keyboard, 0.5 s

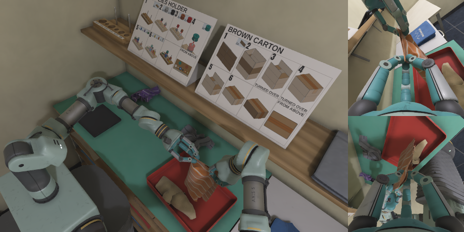R 200 722 412, -19 94 29, -74 5 -67, 0, tips 0 -10 148, 5 5 148, -5 5 148. L 126 735 494, 78 26 -56, -61 19 -77, 0, tips 0 8 148, 3 -6 148, -7 -5 148. Base. Camera 1043, 4 71 70, 100 -6 0

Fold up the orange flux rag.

R> d12 f31 s9 z41 L> d12 f37 s10 z41
